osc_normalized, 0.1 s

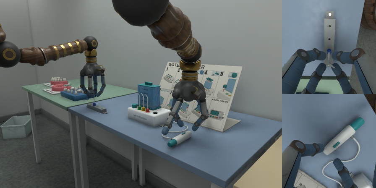R 698 -333 56, 0 0 -100, -5 100 0, 39, tips 0 -29 179, 146 0 158, 0 29 179, -146 0 158. L 640 273 92, 0 0 -100, -69 -72 0, 27, tips 0 23 179, 23 0 179, 0 -23 179, -23 0 179. Base. Camera 33 -781 365, 66 71 -23, 73 -68 -1

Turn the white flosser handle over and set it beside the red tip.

[0.000, 0.000, -0.030, 0.000, 0.000, 0.000, 0.60, 0.000, 0.000, 0.000, 0.000, 0.000, 0.000, 0.000, 0.000, 0.000, 0.000, 0.000, 0.000, 0.000, 0.000, 0.000, 0.000, 0.000, 0.000, 0.72, 0.000, 0.000, 0.000, 0.000, 0.000, 0.000, 0.000, 0.000, 0.000, 0.000, 0.000, 0.000, 0.000, 0.000, 0.000]
